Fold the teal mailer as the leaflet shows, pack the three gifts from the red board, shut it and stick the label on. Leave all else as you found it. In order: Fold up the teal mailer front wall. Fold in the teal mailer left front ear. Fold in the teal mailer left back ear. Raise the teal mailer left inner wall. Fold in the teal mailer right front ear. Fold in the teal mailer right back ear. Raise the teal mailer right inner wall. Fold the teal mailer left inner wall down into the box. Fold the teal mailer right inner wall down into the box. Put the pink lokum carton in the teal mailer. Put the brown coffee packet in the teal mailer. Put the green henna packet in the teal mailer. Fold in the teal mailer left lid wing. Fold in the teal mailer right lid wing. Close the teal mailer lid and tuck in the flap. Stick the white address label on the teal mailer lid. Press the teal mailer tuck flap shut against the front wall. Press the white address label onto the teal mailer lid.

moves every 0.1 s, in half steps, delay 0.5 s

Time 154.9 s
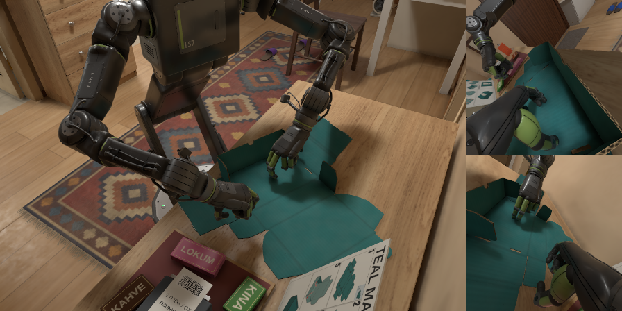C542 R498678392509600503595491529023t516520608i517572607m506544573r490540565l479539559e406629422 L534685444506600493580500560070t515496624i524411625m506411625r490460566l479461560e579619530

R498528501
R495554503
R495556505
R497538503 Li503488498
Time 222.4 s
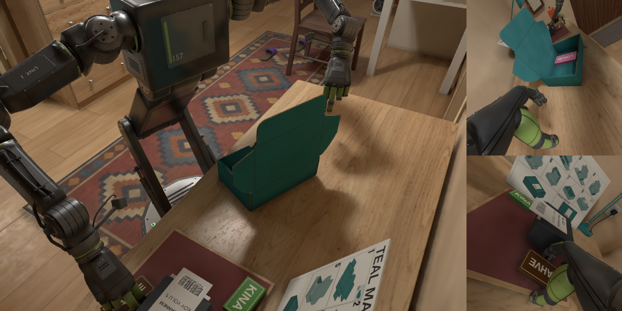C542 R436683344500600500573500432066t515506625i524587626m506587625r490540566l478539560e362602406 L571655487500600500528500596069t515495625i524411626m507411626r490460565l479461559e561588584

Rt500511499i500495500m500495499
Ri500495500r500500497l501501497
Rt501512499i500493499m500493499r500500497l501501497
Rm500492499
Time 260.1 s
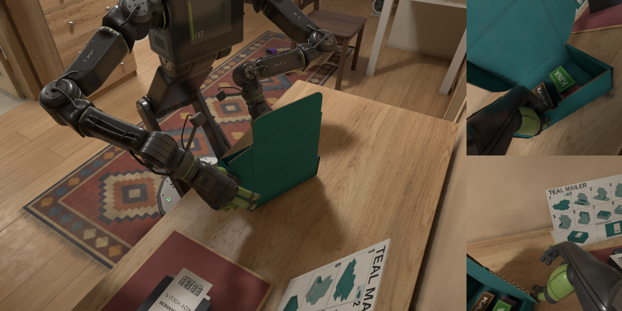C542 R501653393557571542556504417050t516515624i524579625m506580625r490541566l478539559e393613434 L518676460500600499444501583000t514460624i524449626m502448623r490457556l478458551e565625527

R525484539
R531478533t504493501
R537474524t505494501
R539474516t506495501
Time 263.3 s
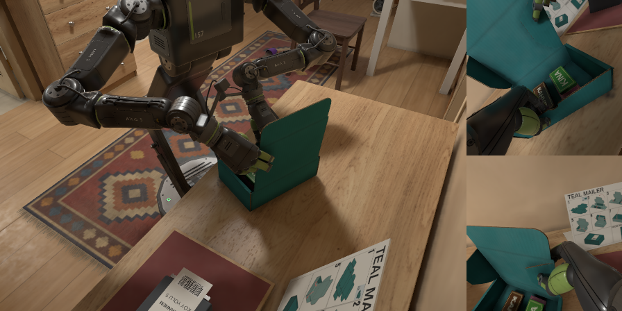C542 R514643410557571542556504418004t515539622i523558623m506558623r490542559l478540553e397612432 L518676460500600499444501583000t514460624i524449626m502448623r490457556l478458551e565625527

Rt500499500i500502500m500502500r500500501
R499500506t500497500i500504500m500504500
R499502506t500495500i500505500m500505500 Lt504474488i496513494m503510495
R499502506t501485501i500515501m500515501r500500502l501499502 L498526508t501491497i499505498m501503498
R497502503t501488501i501509501m500508501l501498503 L498522508t500501500i501499500m499499500
R484502496t502476501i501517501m500517502r500500502l501498503 L498516508t500503500i501497500m498497500
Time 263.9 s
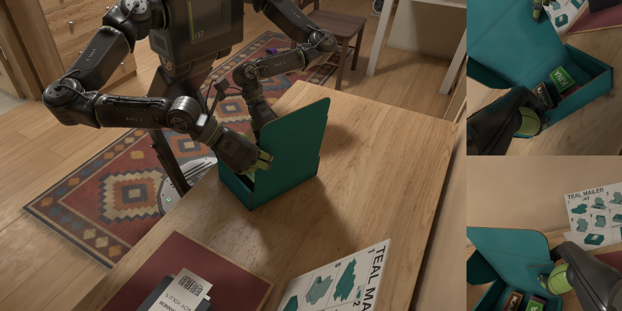C542 R514643410557571542556504417004t515538622i523557624m506557623r490542558l478540553e397611432 L518676460500600499444501583000t514460624i524449626m502448623r490457556l478458551e565625527

R471500493t502475500i500514501m500515501r500500502l500499502 L499506506t500505500i500494500m498496500
R463496491t501477499i500512500r500500502l500500502 L497496505t501513500i500489499m499485501r500502504l500502504
R464496489t500490499r500500502 L497486505i500486500m501486502l500501503
R464498487t499504501r500500502l501500502 L499460506t501508500i500490500m504492502r500502507l501502506
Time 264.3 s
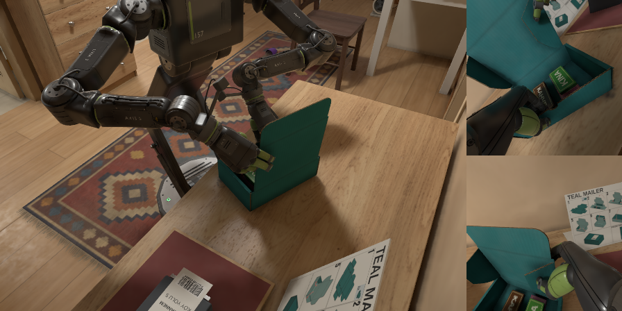C542 R514643410557570542556504417025t514527623i523568625m506567624r490542560l479540554e396611432 L518676460500600499444501583000t513461624i523448626m503447623r490457556l478458551e565625527

R466498487t499509501 L499430504t501502500
R479500493 L500402500m503501500r500500504l500500503e513450481
Rt500504500r500499501l500501501 L499388496m502500500r500500502l500500502e511438474
Rt500502500 L498382485498500501500r500500502l500500502e505440472
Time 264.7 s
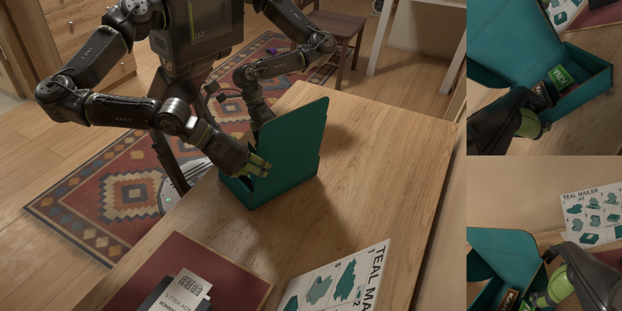C542 R508642407557570542556504417068t516500623i524583625m506583625r490542563l479538557e392609433 L517677460500600500444500583016t514469625i524440625m501438624r490458558l478459552e565626527

Rr500499501 L496380476495500505500r500500502l501501502e508428475
Rr500499501 L497382470492500506500e510404478
L498380468492502508500t500494500i500506500m500505500e512394486
L498382468492502508500e508406494
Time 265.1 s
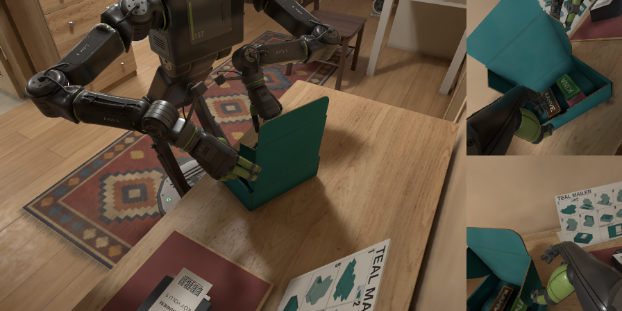C542 R503642404557570542556504417062t515508624i524584625m506584625r490542564l479538559e388607435 L518660460500600500443500583026t515474625i523432626m505433625r490459564l478460557e566620524

Re527518490 L500386467492500508500i500506500m500506500e500416498
L514396454492500508500t500495500i500506500m500506500e498438500
L534412441490500508500t500495500i500506500m500506500e498462501
Re526508488 L560448429490500508500t500495500i500506500m500506500
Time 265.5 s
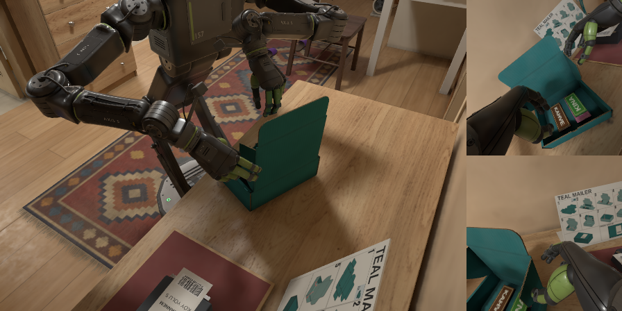C542 R503642404557570542556504418060t515509624i524584625m506584625r490540566l479539560e388607435 L517634453497600495444502583026t515474625i523432626m506433626r490459566l479461559e568602518

L580478421490500508500t500495500i500506500m500506500
L587492417t500495500i500506500m500506500
L584500420497500503500t500495500
L569520433t500498499i500503499m500502499
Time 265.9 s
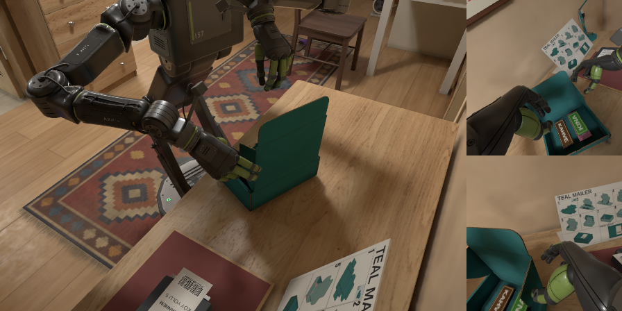C542 R503642404557570542556504418060t515509624i524584625m506584625r490540566l479539560e388607435 L519610443490599489444503583011t515467625i524440626m506441626r490459566l479461559e567582517

L552544451t501490496i499506497m500505497r500500499l500500499
L526562480t502480492i497510496m499510495r500500497l500500498
L506568501t503476490i497511495m499511494l501500497e497542495
L498546510t501486495i498507497m500506497r500500497l501499497e495528495
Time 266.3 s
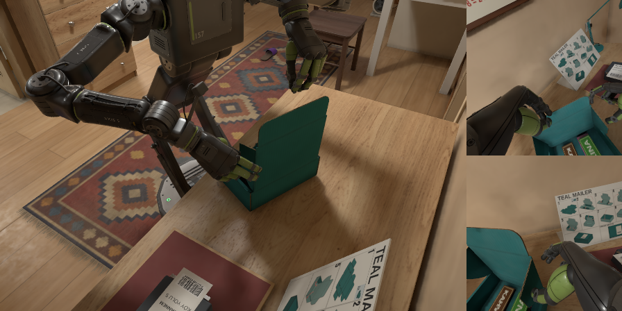C542 R503642404557570542556504418060t515509624i524584625m506584625r490540566l479539560e388606435 L535604425486598485444505583000t515461625i524447626m506448626r490459566l479461559e568581517

L496518507t501497499i499503499m501501499r500500497e492514492
L497504505t500500499i499501500m501500500r500500497l500500498
Lt500499499m499500500r500500497l500500498
L493502511499500498500i500502499r500499498l500499498
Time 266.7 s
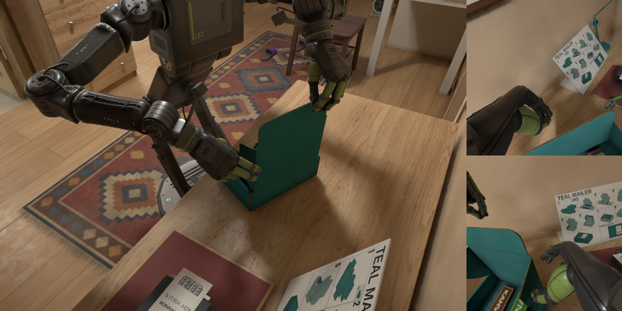C542 R503642404557570542556504418060t515509624i524584625m506584625r490540566l479539560e388606435 L545613416485598485444504583000t515456623i523450625m505451625r490459564l479461558e566585515

R499500504 L472502544491500494500l500499499
L448502582486500490500r499499500l500500501
L441506594484500490500r499500501
L442514590486500490500m500501499e520520526
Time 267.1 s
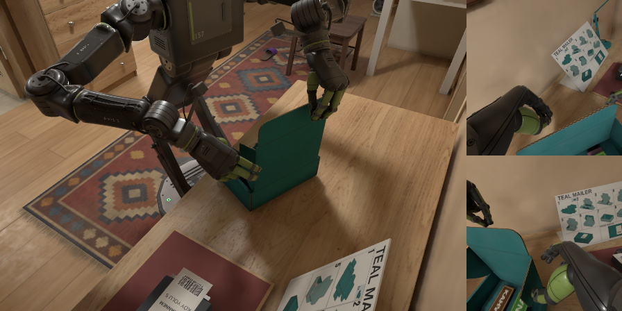C542 R503642405557570542556504418060t515509624i524584625m506584625r490540566l479539560e387606435 L544617416485598484444505583000t515458624i524449626m507450625r490459561l479460555e567588516

L444524583489500493500r500500501e512524518
Rt500498500i500502500m500502500 L447532577491500494500e507530512
R512502511493488511500t500486500i500514500m500514500 L451542572491500494500e506532510
R527502523485472527500t500484500i500518500m500518500 L451550570491502494500
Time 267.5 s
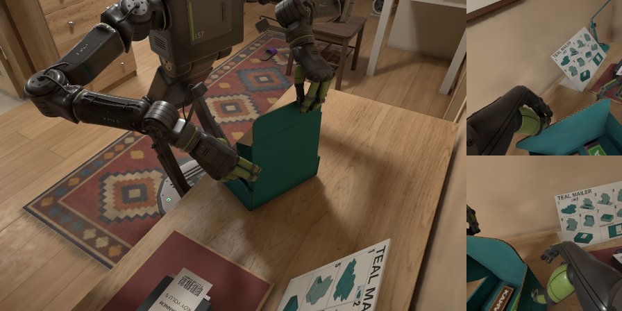C542 R503642404557570543556504418060t515509624i524584625m506584625r490540566l479539560e387606435 L538617427491597477444514582000t515458623i524450625m505450625r490459559l479460554e571590520

R540500531479462534500t500486500 L456558567493502494500
R543500532478460536500t500493500 L459564564493500494500
R545500534478460538500 L460570558491500494500m501502500
R545500534476460537500 L464576553491500494500t500498500i499503499e488554505
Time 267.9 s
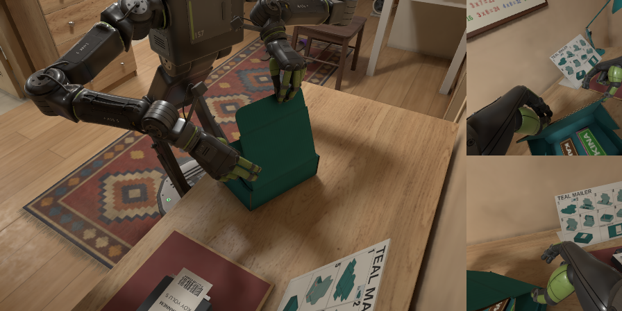C542 R503642405556571543557504418063t515508624i524585625m506585625r490540566l479539560e387606435 L527622443496595468445525580000t515457623i524449625m505450625r490459561l479460555e575593525

R545504532477460535500 L470580546492500492500e490550508
R545510532478460536500 L474582539492500492500m500502499e489550510
R546516530478460536500 L478588531489500493500i499502499e490550514
R548518529478460536500 L483590525489500493500e491550518
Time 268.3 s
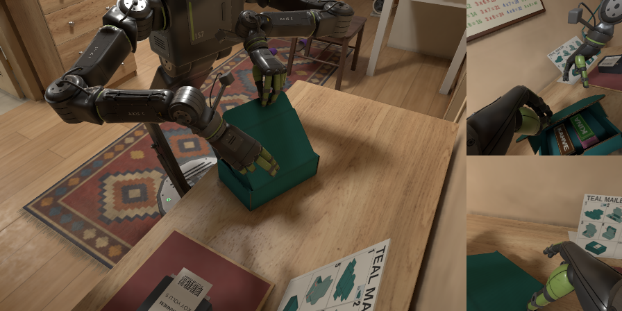C542 R510643410524587543576510436096t515491624i524603625m506602625r490540566l479539560e401607429 L518634456500592462447533578000t515457623i524449625m505450625r490459561l479460555e574602525

R550520529477460535500 L489564518t500498499e496534517
R550522531477458535500 L494528509499500498500e505508512
R544528530478458536500 Lm499501499
R538536528478460536500
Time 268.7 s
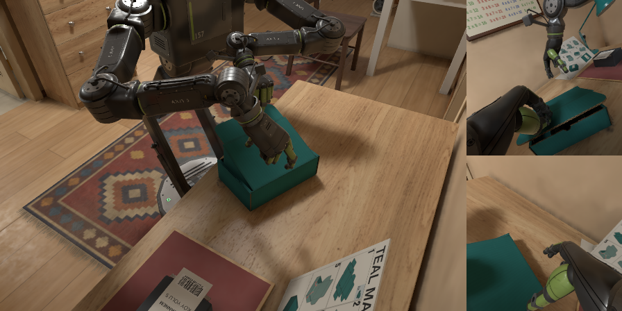C542 R518645416488595529588524459096t515491624i524603625m506602625r490540566l479539560e423604424 L512650465505589455449541576000t516457624i524449625m506450625r490459561l479460555e569614524

R521550522483472525500
R504558516491486510500
R490558514
R485548519500500500500
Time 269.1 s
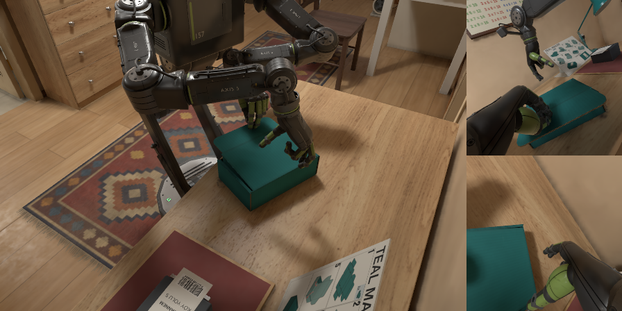C542 R528649420457590505588543481096t515491624i524603625m506602625r490540566l479539560e446600426 L510661467508587452450545574000t516457624i524449625m506450625r490459561l479460555e566622526

R488530515
R494512509
L499502504
Lm501502499
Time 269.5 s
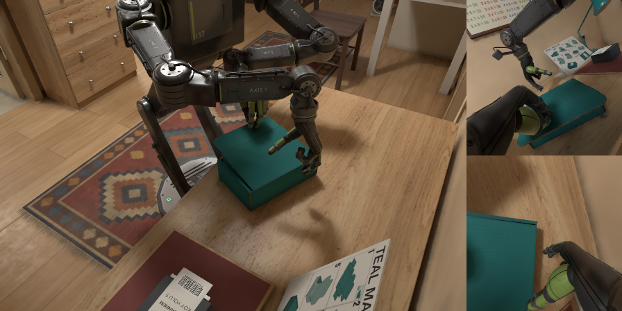C542 R532659423444582488583555492096t515491624i524603625m506602625r490540566l479539560e461601432 L510661467508587452450545574000t515457623i524449625m506450625r490459561l479460555e566622526

hold
hold
hold
R499500506
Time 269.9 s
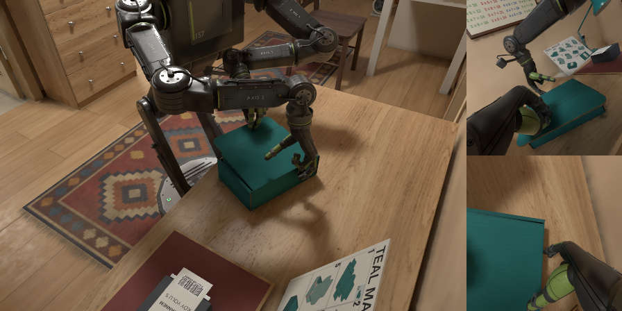C542 R530665425444582488583555492096t515491624i524603625m506602625r490540566l479539560e460604432 L510661467508587452450545574000t515457623i524449625m506450625r490459561l479460555e566622526

hold
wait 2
R483510508496498474500
R468518512494498451500e402530471
R464518511494498449500e403532477 Lm499501500
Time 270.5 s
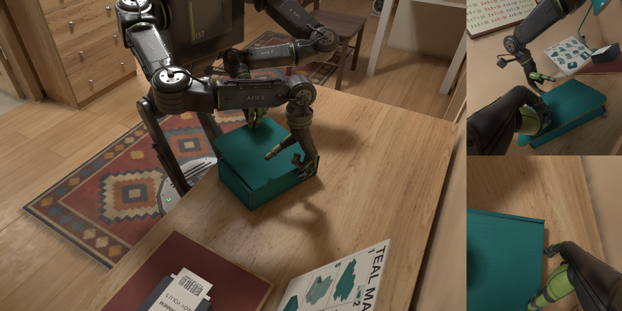C542 R530665425444582488583555492096t515491624i524603625m506602625r490540566l479539560e460604432 L510661467508587452450545574000t516457623i524449625m507450625r490459561l479460555e566622526

R477514509498500460500e434528491
R488516507498500468500 L494518507497500497500
R490514506497500470500 L493540513493500496500
R492512506499498479500 L489552518491498496500t500498499
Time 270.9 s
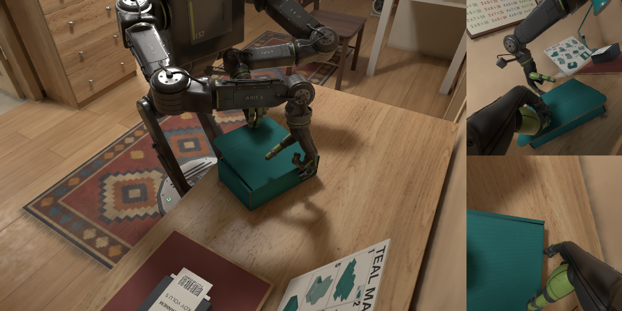C542 R530666426450586487587549492096t515491624i524603625m506602625r490540566l479539560e455606430 L511661467507587452450545574000t516457623i524449625m507450625r490459561l479460555e566622526

L487554517491498494500
Ri501498501 L487556517491500494500t500497499i499503499m500503499e491538527
Rt502502501 L490564516493500494500t502485494i497509497m499511495e492546539
R497510503500500506500t502503501 L493568513493500494500t504473487i495515494m499516491r500500499l500500499e491548545
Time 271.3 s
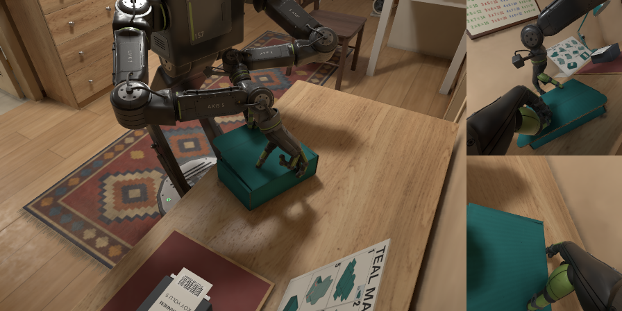C542 R526669427480597484598519491096t515490624i523604625m506602625r490540566l479539560e435611426 L510662467508587451450546574000t515457623i524449625m506450625r490459561l479460555e566623526

R500506502502500515500 L496564507493500494500t505470484i495516492m499515490r500499497l500499498e489544543
R501500502502500523500t503503501 L505540497493500494500t504471485m499513492e497530536
R505494503503500530500 L515508483493498494500r500499497l501499498e508506518
R507490506502500532500t500501500 L518484480495500497500t504475486i496514493m499511493r500499498l500499498
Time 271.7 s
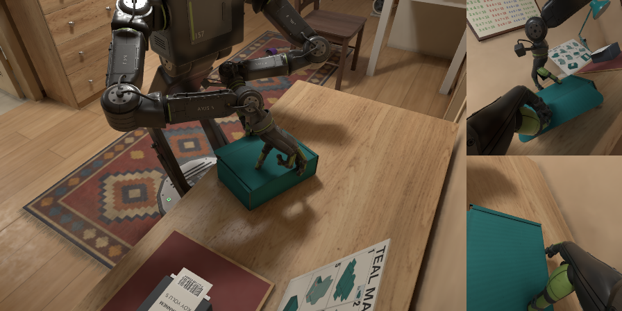C542 R526669427489598483599510491096t514489623i523603625m506602625r490540566l479539560e431612426 L508671470512582445452554569000t515457623i524449625m506447626r490459561l479460555e562632529

R509490506504498534500t499499500i502497501 L516470479t502483491i497510496m498507496r500499498l500499498
R509490506503498536500 L513464483500500500500t501491495i500506498m498503498r500499498l500499498
R510490509505498536500 L512460485502500500500t500500498i504503499m499499500r500499498l500499498
R506494510503498528500i503497501 L512460485503500503500t500504500i501498501m501496502l500500499
